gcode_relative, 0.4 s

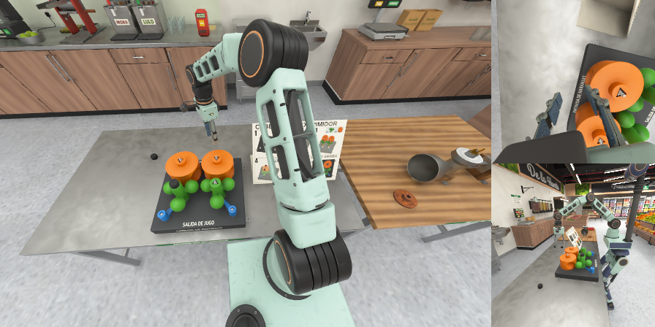R 575 208 139, 0 1 -100, -91 -41 0, 56. Base. Camera -6 125 671, 60 -8 -80, -13 -99 0

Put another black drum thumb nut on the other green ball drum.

G91 G1 X48.6 Y-80.0 Z-24.5 A-0.5 B0.2 C1.8 S56.2
